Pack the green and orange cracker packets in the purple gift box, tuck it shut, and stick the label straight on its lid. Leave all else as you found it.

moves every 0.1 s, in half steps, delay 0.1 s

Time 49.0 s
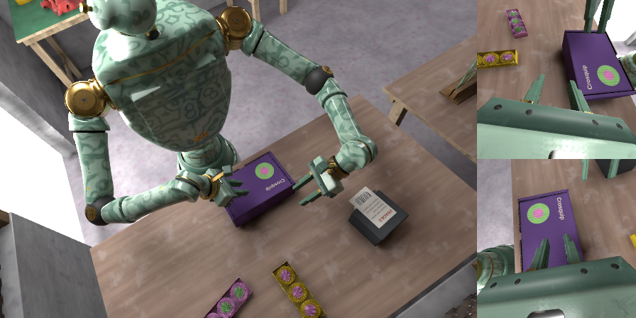C558 R479710345557577528551494414029e378686328 L523708341427561471472511595045e545677427

R476482402508498495500 L546496504484474525500
R476482402508498497500 L544494504486472525500
R476482404506500497500 L542494503488472525500
R477482410504500496500 L540494501488472525500
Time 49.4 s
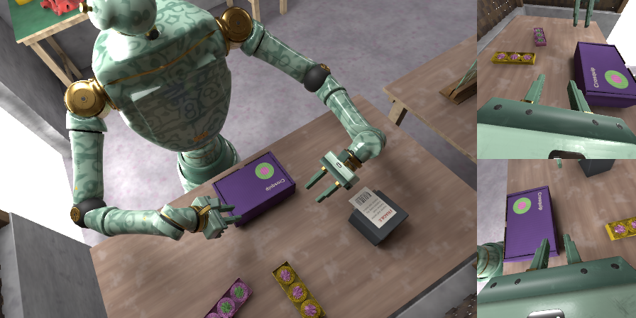C558 R474706324559573533551498414029e373680324 L533707341425543450451515586045e545683435

R482488428504500498500 L536494501490472525500
R488492451504500498500 L536494501492474527500
R494494475 L534494499492474527500
L534494497492472527500
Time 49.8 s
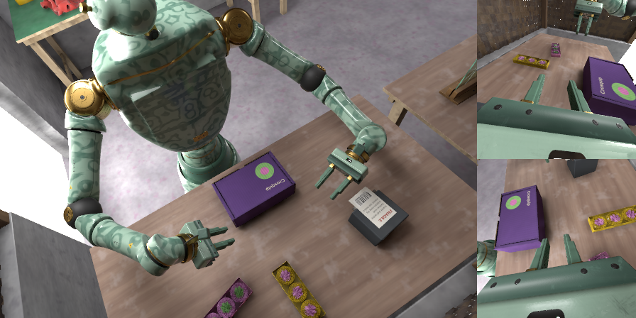C558 R469703308561571536551500414029e373676322 L542706342430525432432510573045e543688441

L532494497494472528500
L530494498496472528500
L528494496498472528500e475532514
L528496496498474528500
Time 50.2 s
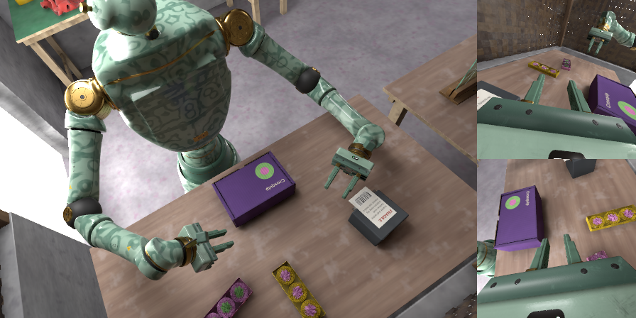C558 R469703307561570536551500414029e373675322 L549705341443508419418497557045e539694445

L526496496500474528500
L525496494500474530500
L525496494500472530500
L523496494502472528500
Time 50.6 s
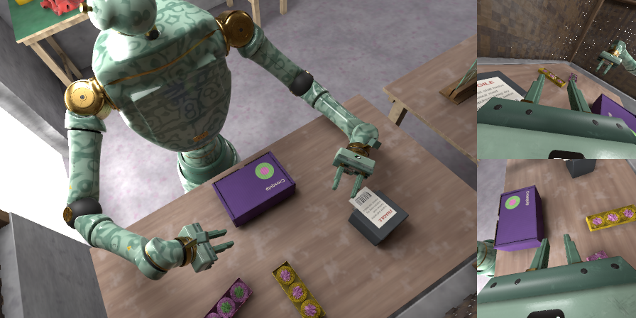C558 R469703307561571536551500414029e373675322 L555704340456498410412481543045e534699447

L521496494502474528500
L519498492502474528500
L519500492504474528500
L517498491504474528500
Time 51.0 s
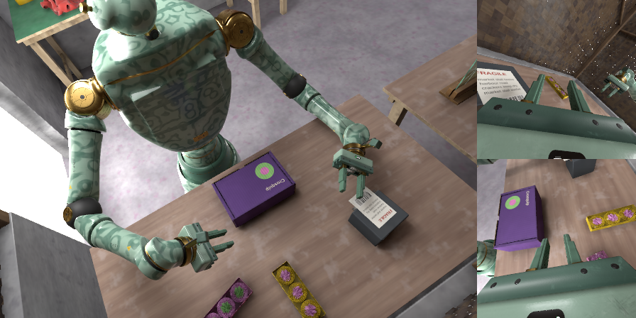C558 R469703307561571536551500414029e373675322 L560704338479492403412459523045e528704449

L515498491504474528500
L513500491506474529500
L513502491508474529500
L511502491508476529500
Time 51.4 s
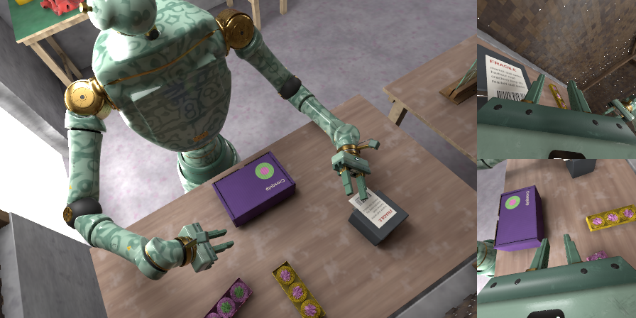C558 R469703307561571536551500414029e373675322 L564704336499493400421439505045e524707451

L509500493504482522500
L504500494505486516500
L500500494505488512500
L499496490503490512500e571438516
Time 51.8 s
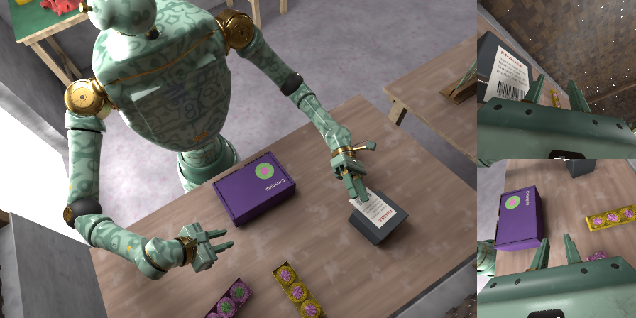C558 R469703307561571536551500414029e373675322 L566704334514500401432427491045e528705454

Re504506502 L500498494501490514500e597404512
L510504503505486516500
L514512503510482519500e557424493
L508510495512480521500e538444481
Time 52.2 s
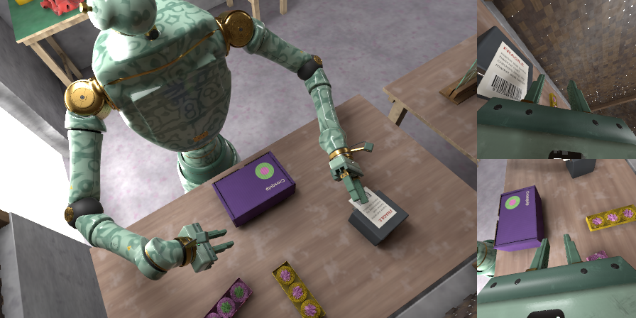C558 R469703307561571536551500414029e374676322 L566704332522503403442420484045e544689457

L505506490512478523500e526458474
L503508488514476525500
L501508486516476527500
L497508486516476527500
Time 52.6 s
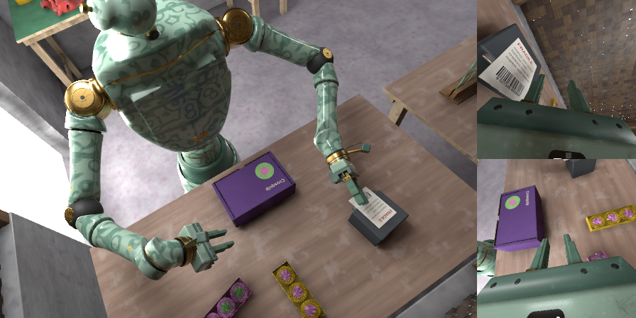C558 R469703307561571536551500414029e374676322 L568706330536516408460414469045e550679451

L495506486516476527500
L495506486518476528500
L495508486518476526500
L495506486518476526500
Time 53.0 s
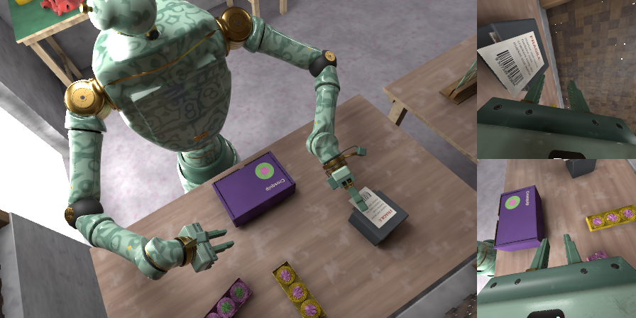C558 R469703307561571536551500414029e374676322 L567707327546535418484413454045e550676443

L493504485518478526500
L493504487516480521500
L493504491513484517500
L495502494509490511500
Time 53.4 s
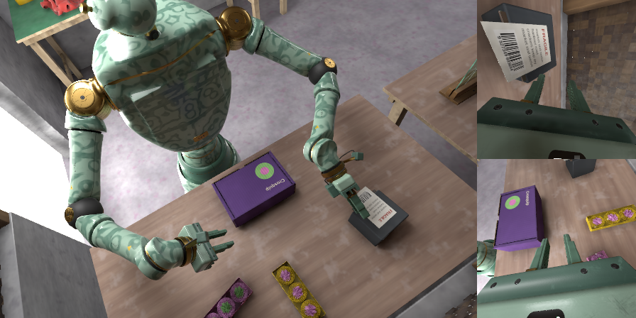C558 R469703307561571536551500414029e374676322 L566709324550553432508419442045e549675433

L498498498
hold
hold
hold
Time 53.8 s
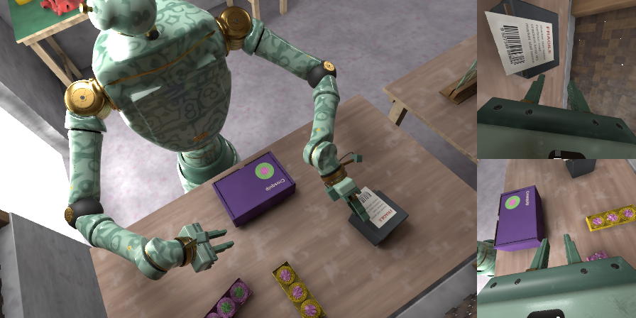C558 R469703307561571536551500414029e374676322 L565709323550559436515422439045e548675430

B498501500
B489506499
B477513498
B467519496
B461523495
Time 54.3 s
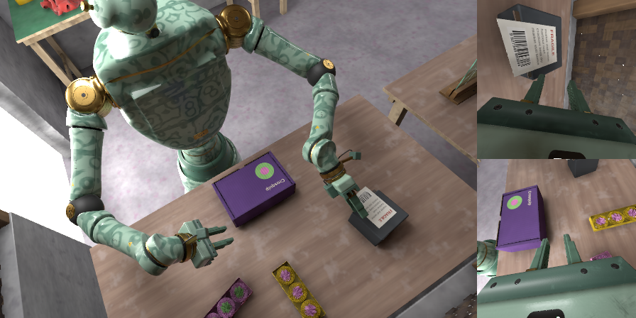C558 R469704312561570537551500414029e373676328 L565710327550559437514422439045e547675435

B458524495
B459523496
B465520496
B474515497
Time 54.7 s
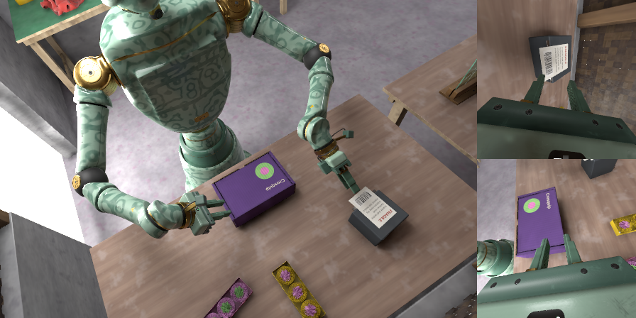C558 R467703329561571535550500413029e371676348 L563709344549559436514422439045e547675453

B486508499
hold
hold
hold
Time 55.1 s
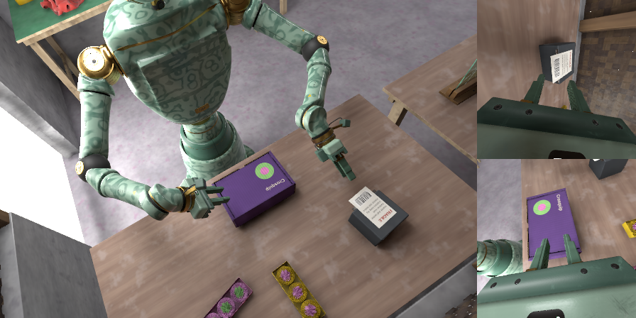C558 R466703340562571535549500413029e371676357 L562709354549558435513422439045e547675461

hold
hold
hold
hold
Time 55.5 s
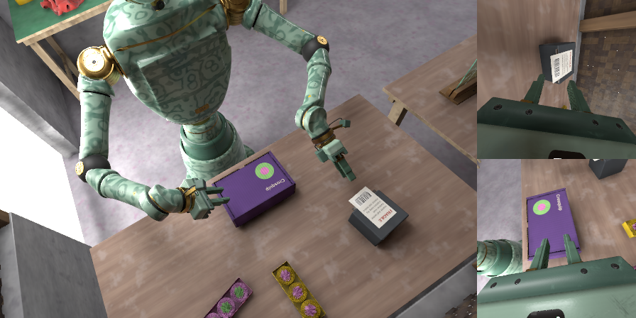C558 R466703340562571535549500413029e371676357 L562709354549559435513422439045e547675461

hold
L504506496496496504500
L509514489489492507500
L514522479483488511500
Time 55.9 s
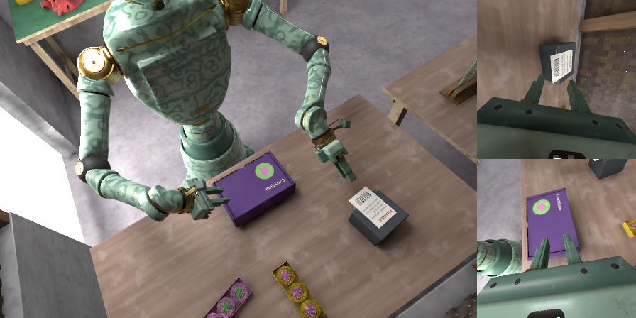C558 R466703340562571535549500413029e371676357 L563710353549558435515421440045e546675460

L516526473479484514500
L518526473481484512500
L518522473485488511500
L518514473490492505500
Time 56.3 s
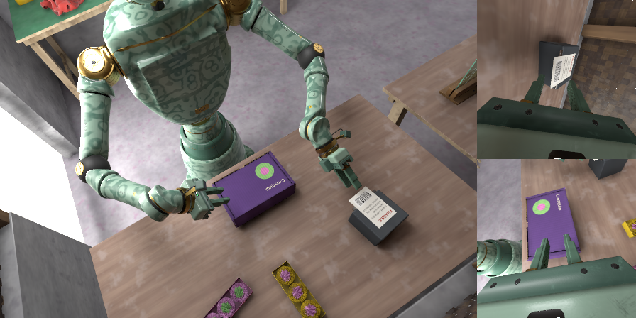C558 R466703340562571535549500413029e371676357 L566715348551554433528416453045e542679457

L518506475494496502500
L516502479
L513500483
hold
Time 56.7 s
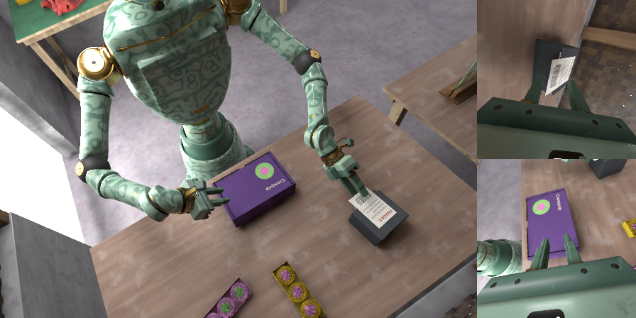C558 R466703340562571535549500413029e371676357 L570718342552553432532415458045e539680451

hold
L500498502
L500498500500500500460
L500498500500500500460
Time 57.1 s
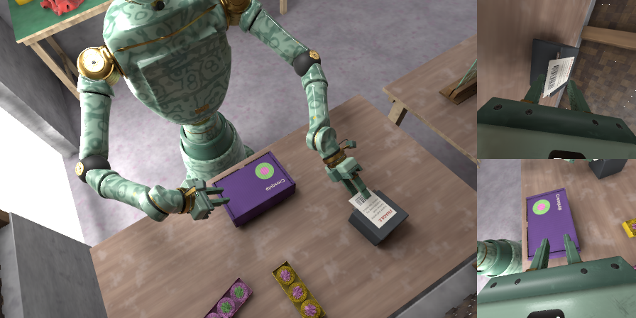C558 R466703340562571535549500413029e371676357 L571718341552553432532415458045e539679450

L502496498500500500472
hold
hold
hold
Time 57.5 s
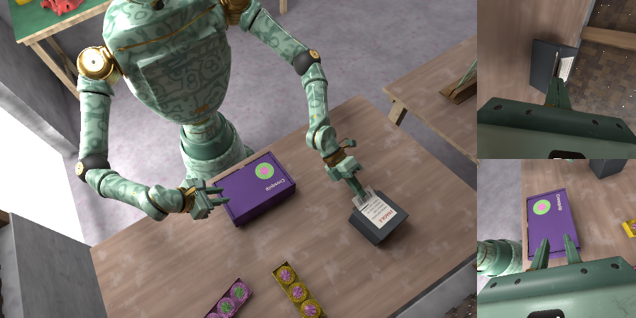C558 R466703340562571535549500413029e371676357 L571717341552553433532415458000e539679450

hold
hold
R490498497 L498492502
R480498494 L493476507
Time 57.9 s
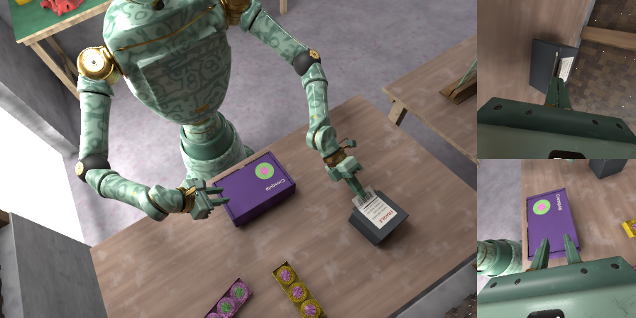C558 R466703340562571535549500413029e371676357 L571717341552552432532415459000e539679450

R476496494500502500500 L491454511
R480496498 L489438513
R488498499 L489418509
L481406507e520466504
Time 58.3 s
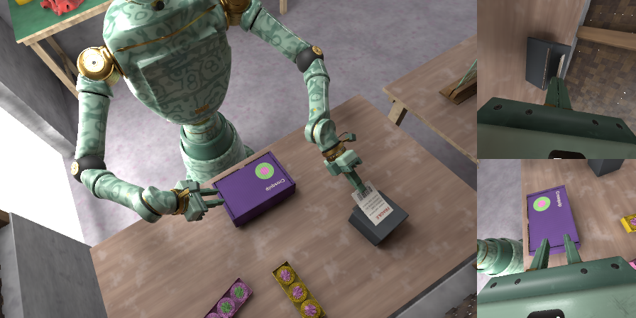C558 R461703339562571534549500413029e367676357 L569709343552553432532415458000e542677453

L447426506500502500500
L411454509500504500500
L391476513500504500500
L388486515500504500500
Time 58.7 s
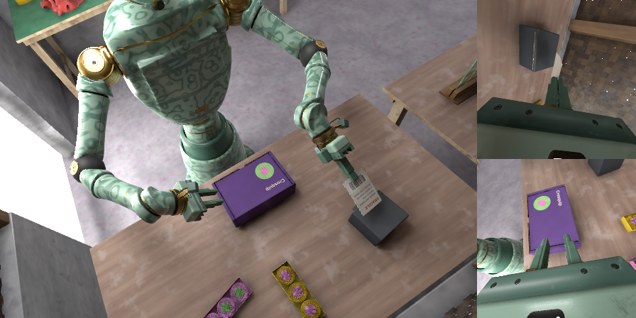C558 R461703338562571535549500413029e366676357 L558694345550553432531415458000e544674453

L386494515500506500500
L386496517500506500500
L384498519500504500500e468526475
L384500519500504500500
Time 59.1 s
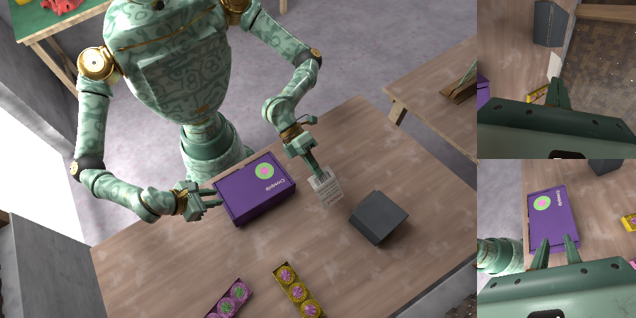C558 R461703338562571535549500413029e366676357 L535692349548553430529415456000e539680451

L386504519500506500500
L386508519500506500500
L386510521500504500500
L388512523500504500500
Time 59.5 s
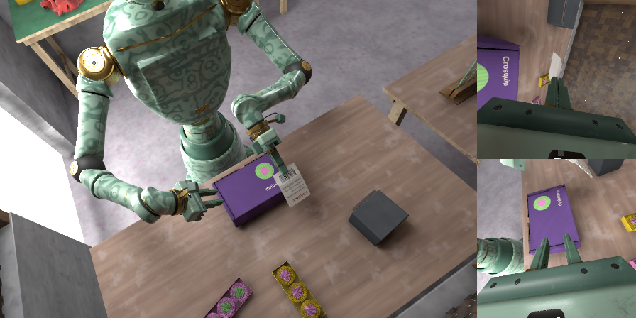C558 R461703338562571535549500413029e366676357 L510693353545553428528415455000e530687445

L390518523500506500500e437536481
L398522522500506500500e439532485
L418520519e448526492
L443514513500502500500e462518495
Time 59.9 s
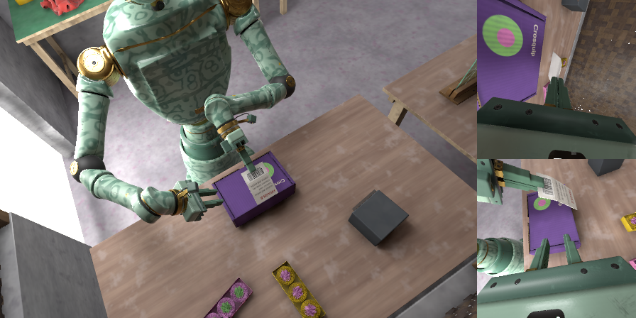C558 R461703338562571535549500413029e366676357 L487697358542553426526415454000e516695441

L471508508e482510499
L492502503e496504502
Le502500502
hold
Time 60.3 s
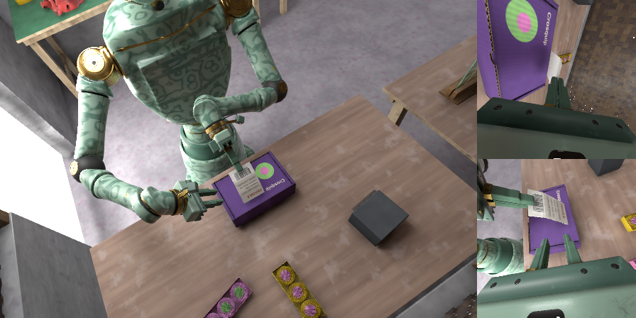C558 R461703338562571535549500413029e366676357 L479699360542553426526415454000e510697440

hold
hold
L504516500
L506530500
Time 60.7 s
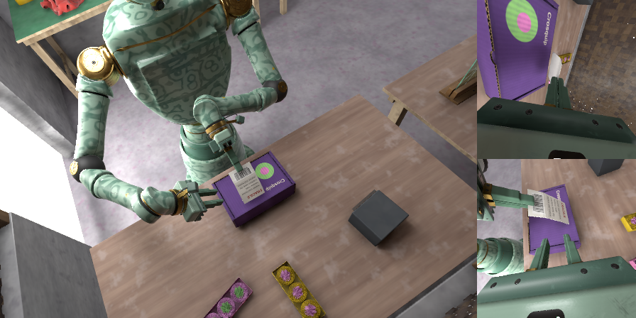C558 R461703338562571535549500413029e366676357 L479699359542553426526415454000e510697440

L504536504
R502500502 L499536510
R513508509 L495534514
R525518514 L493528515
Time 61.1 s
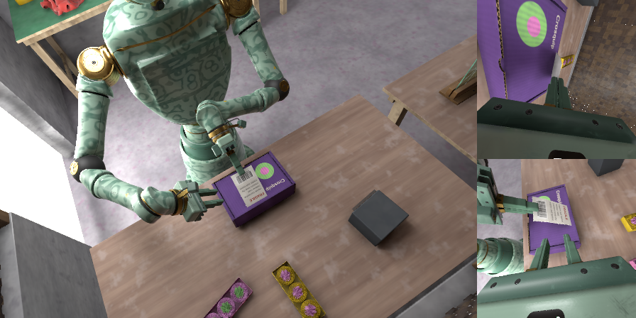C558 R461703338562571535549500413029e367676357 L480706360542553426526415454000e512698443

R533526519 L493526513
R537528519 L493526511
R538528521 L493526509500500502500
R540528523500498500500 L495524508
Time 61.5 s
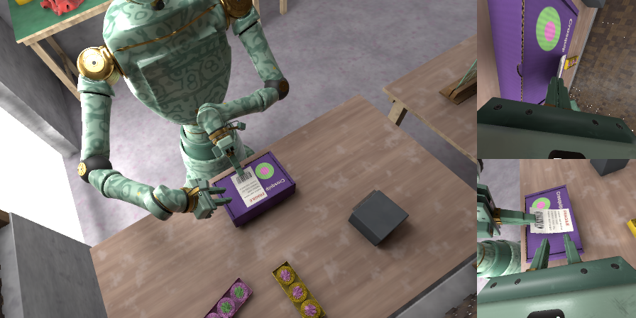C558 R467707341562571535549500413029e371678358 L479712363542553426526415454000e512700445

R544526526 L498520506
R546524528 L498518506
R548522530
R548522528
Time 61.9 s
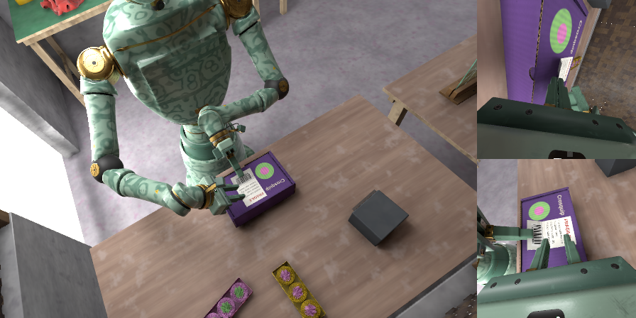C558 R477714347561571536550500413029e379681359 L478717364541553426526415454000e512701447

R534524521500502500500
R519526514
R507522507
R504518502
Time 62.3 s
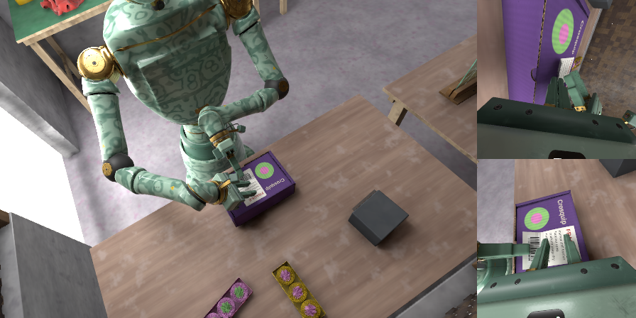C558 R485720352561571535549500413029e385684362 L478717364541553426526415454000e512701447

R500510500
hold
hold
hold
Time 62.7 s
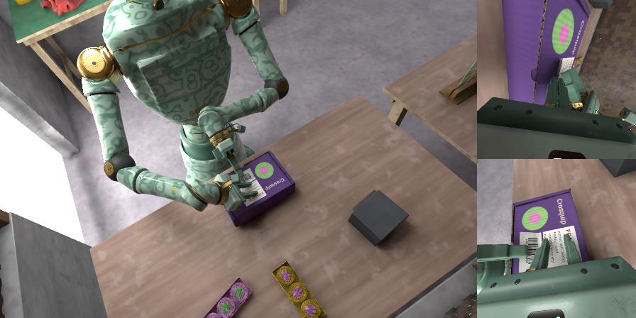C558 R485721352562570535550500413029e386685362 L478718364541553426527415454000e512701447

L502496498498500498518
L502492496
hold
L500496502
L495490512e498502500
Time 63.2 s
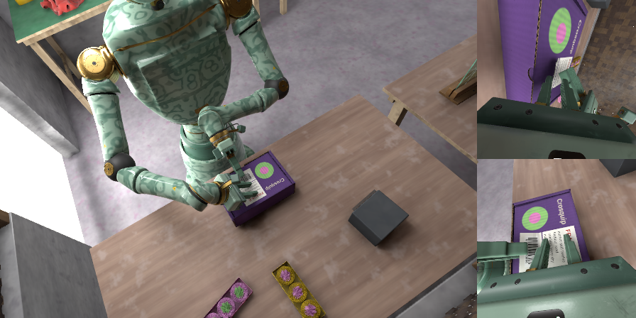C558 R485721352562570535549499413029e386685362 L478717364542553426526415454018e512701447

L490480523500500500532e494508503
L489470535502502500500e495512514
L499466542506506500523
L522456548508512497500
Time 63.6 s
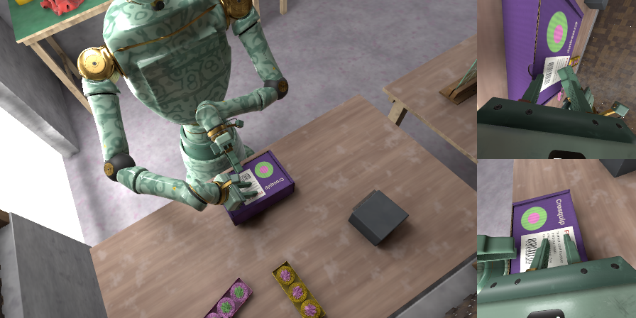C558 R485721352562570535549499413029e386685362 L476713368541553426526415454050e512703448

R498506502 L546452552512516495500
R495496508 L565452545514518495500
R491486513 L575456534514520495500e581462535
R482484527 L578458528515518493500e589446535
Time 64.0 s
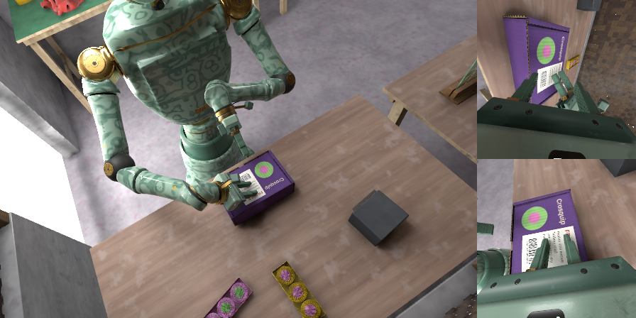C558 R485721352562570535549500413029e385685362 L483704378535557426519418446070e521702456

R477492540e469516510 L574460526512516495500e581442539
R477504536 L558468521510514497500e561452535
R484514527 L539480513508510497500e540468525
R493516513 L520488506
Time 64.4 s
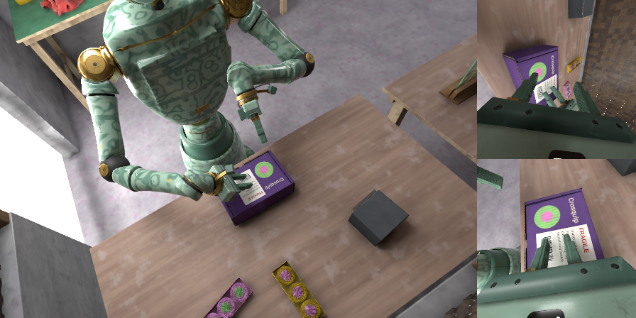C558 R481720359562571535549500413029e379688364 L500695384527563427507423436070e538690464

R498514506 L506496502
R498510502
hold
hold
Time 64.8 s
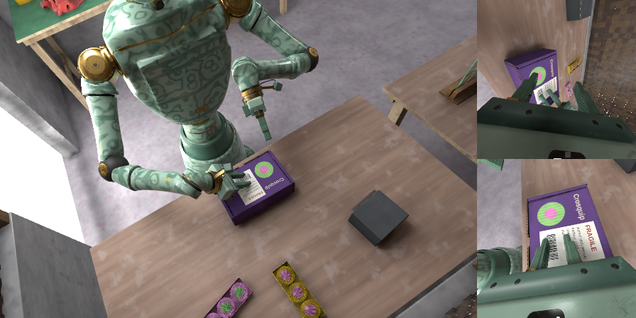C558 R480722361562570535549499413029e378689365 L502693385526564428505424435070e540688465

hold
hold
R494490498
R487472493500500502540
R474450480500500500540
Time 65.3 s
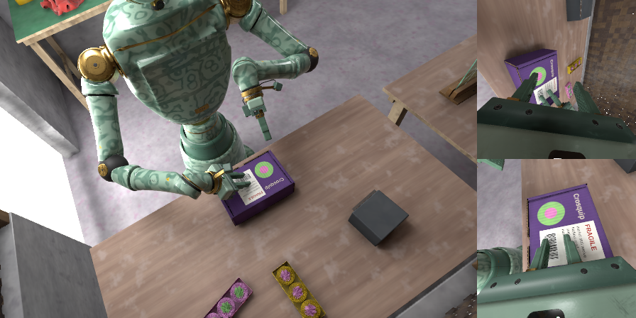C558 R479721361562571535549500413029e377689364 L502694385526564428505424435070e540688465

R455444466500500502524
R444444453
R438450447500498500500
R436452447
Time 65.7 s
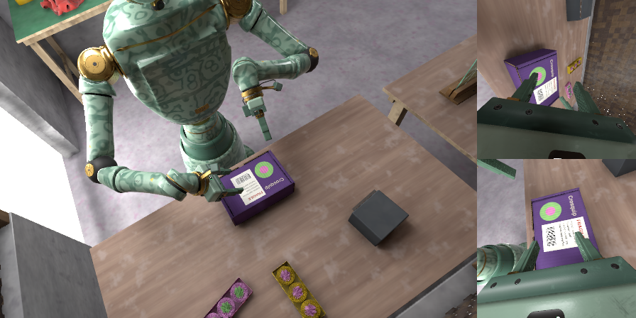C558 R471710354562571534549500413071e371682360 L502693385526564428505424435070e540688465

R440456449
R453466460
R468476473
R485488487
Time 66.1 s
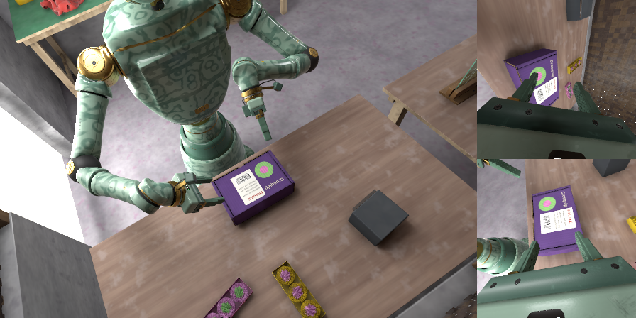C558 R459701343562571535549500413071e362675358 L502693385526564428505424435070e540688465

R496496498
hold
hold
hold
